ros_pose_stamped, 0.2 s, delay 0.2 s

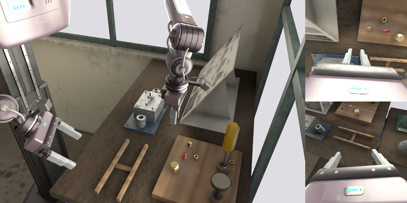R 329 -111 937, 52 44 -73, 64 -77 0, 98. L 474 195 912, -1 0 -100, 26 -97 0, 25. Base. Camera 788 -380 1463, -46 66 -60, 82 58 0
right_pose: {position: {x: 0.3287, y: -0.1111, z: 0.9373}, orientation: {x: -0.874, y: -0.318, z: -0.345, w: 0.126}}
right_gripper: {position: 0.0983}
left_pose: {position: {x: 0.4740, y: 0.1946, z: 0.9122}, orientation: {x: -0.991, y: -0.132, z: 0.004, w: 0.001}}
left_gripper: {position: 0.0254}
base: {forward: 0.0000, left: 0.0000, turn_left: 0.000}

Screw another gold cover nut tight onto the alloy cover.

right_pose: {position: {x: 0.3285, y: -0.1112, z: 0.9371}, orientation: {x: -0.874, y: -0.318, z: -0.345, w: 0.126}}
left_pose: {position: {x: 0.5528, y: 0.1551, z: 0.9030}, orientation: {x: -0.932, y: -0.363, z: 0.002, w: 0.002}}
